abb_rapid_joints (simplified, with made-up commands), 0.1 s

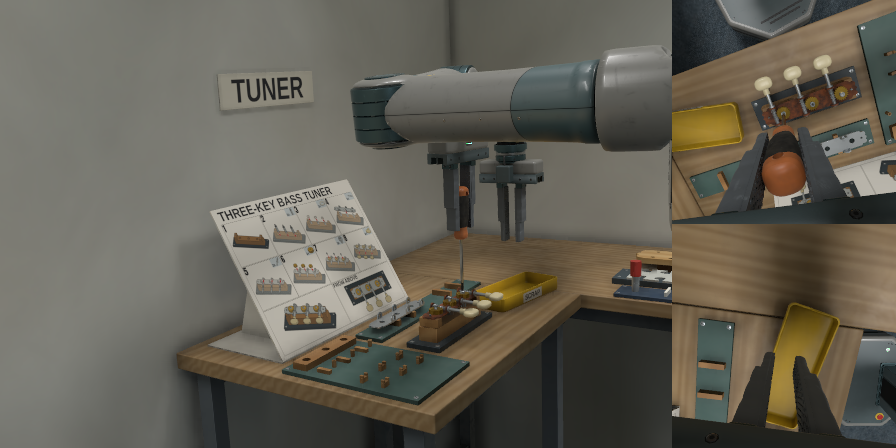R joints 78 73 -84 122 -96 87 -33, 472 -411 128, -1 0 -100, -99 15 1, 22. L joints 89 -5 -85 90 89 -95 -105, 509 -167 203, 1 0 -100, 33 94 0, 33. Torso joints 784. Base. Camera 67 1153 475, 47 -86 -19, -88 -46 -6
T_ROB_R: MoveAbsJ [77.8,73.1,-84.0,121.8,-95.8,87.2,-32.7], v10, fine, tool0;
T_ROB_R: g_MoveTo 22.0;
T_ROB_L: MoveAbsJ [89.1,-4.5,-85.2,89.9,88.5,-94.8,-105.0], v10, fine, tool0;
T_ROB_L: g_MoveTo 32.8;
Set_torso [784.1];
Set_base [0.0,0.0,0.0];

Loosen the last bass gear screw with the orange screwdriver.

T_ROB_L: MoveAbsJ [88.7,-4.5,-85.5,89.8,88.2,-94.5,-107.7], v40, fine, tool0;
T_ROB_L: g_MoveTo 22.9;
Set_base [0.1,-0.1,0.0];
